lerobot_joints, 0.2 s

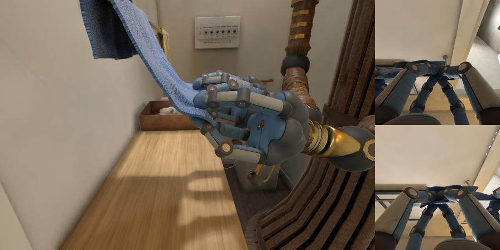R joints -16 1 -52 82 -111 -70 59, 521 180 1115, 95 2 30, -22 71 67, 8, tips 0 -15 176, 13 -2 175, -1 13 174, -12 3 174. L joints 10 -32 7 107 -22 36 -19, 521 334 1115, 95 2 30, 20 71 -68, 9, tips 0 16 176, 15 3 176, -1 -12 175, -11 -2 174. Torso joints 596. Base. Camera 534 632 1202, 3 -93 -36, -100 -2 -3
{"right_j1.pos": -15.8, "right_j2.pos": 0.6, "right_j3.pos": -52.3, "right_j4.pos": 82.2, "right_j5.pos": -110.9, "right_j6.pos": -70.4, "right_j7.pos": 59.4, "right_grip.pos": 4, "right_thumb_x.pos": 0.0, "right_thumb_y.pos": -14.8, "right_thumb_z.pos": 175.8, "right_index_x.pos": 13.1, "right_index_y.pos": -2.1, "right_index_z.pos": 174.8, "right_middle_x.pos": -1.2, "right_middle_y.pos": 13.1, "right_middle_z.pos": 174.2, "right_ring_x.pos": -12.5, "right_ring_y.pos": 2.6, "right_ring_z.pos": 173.7, "left_j1.pos": 9.6, "left_j2.pos": -32.1, "left_j3.pos": 7.2, "left_j4.pos": 107.3, "left_j5.pos": -21.8, "left_j6.pos": 35.6, "left_j7.pos": -18.5, "left_grip.pos": 4, "left_thumb_x.pos": 0.0, "left_thumb_y.pos": 15.9, "left_thumb_z.pos": 176.2, "left_index_x.pos": 15.1, "left_index_y.pos": 3.4, "left_index_z.pos": 176.3, "left_middle_x.pos": -1.0, "left_middle_y.pos": -12.3, "left_middle_z.pos": 174.7, "left_ring_x.pos": -11.2, "left_ring_y.pos": -1.7, "left_ring_z.pos": 174.0, "t1.pos": 596.5, "forward.pos": 0.0, "left.pos": 0.0, "turn_left.pos": 0.0}

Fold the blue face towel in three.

{"right_j1.pos": -15.7, "right_j2.pos": -1.8, "right_j3.pos": -52.0, "right_j4.pos": 86.0, "right_j5.pos": -106.2, "right_j6.pos": -68.1, "right_j7.pos": 55.2, "right_grip.pos": 0, "right_thumb_x.pos": 0.0, "right_thumb_y.pos": -9.0, "right_thumb_z.pos": 172.5, "right_index_x.pos": 3.7, "right_index_y.pos": 0.2, "right_index_z.pos": 169.3, "right_middle_x.pos": 0.3, "right_middle_y.pos": 4.5, "right_middle_z.pos": 169.3, "right_ring_x.pos": -4.0, "right_ring_y.pos": -0.2, "right_ring_z.pos": 169.1, "left_j1.pos": 7.6, "left_j2.pos": -34.8, "left_j3.pos": 8.1, "left_j4.pos": 110.8, "left_j5.pos": -23.3, "left_j6.pos": 29.2, "left_j7.pos": -16.6, "left_grip.pos": 0, "left_thumb_x.pos": 0.0, "left_thumb_y.pos": 9.1, "left_thumb_z.pos": 172.0, "left_index_x.pos": 3.7, "left_index_y.pos": 0.3, "left_index_z.pos": 169.2, "left_middle_x.pos": 0.1, "left_middle_y.pos": -2.6, "left_middle_z.pos": 169.9, "left_ring_x.pos": -3.0, "left_ring_y.pos": 0.0, "left_ring_z.pos": 169.7, "t1.pos": 596.5, "forward.pos": -0.1, "left.pos": 0.0, "turn_left.pos": 0.0}
